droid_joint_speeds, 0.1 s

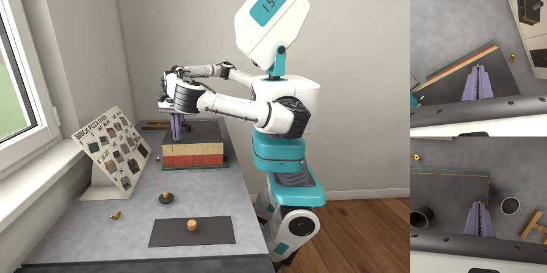R joints 111 43 -103 84 -75 93 36, 516 -264 151, -1 0 -100, 6 -100 0, 3. L joints 105 11 -92 80 104 -93 -32, 473 9 151, 0 0 -100, 98 -19 0, 3. Torso joints 355. Base. Camera 211 901 521, 14 -92 -37, -99 -14 -3

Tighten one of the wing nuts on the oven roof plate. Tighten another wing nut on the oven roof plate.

[0.05, 0.00, -0.06, 0.00, 0.05, -0.03, 1.41, 1.00, -0.02, 0.00, 0.04, 0.00, -0.03, -0.03, -1.33, 1.00, -0.004, 0.000, 0.000, 0.00]
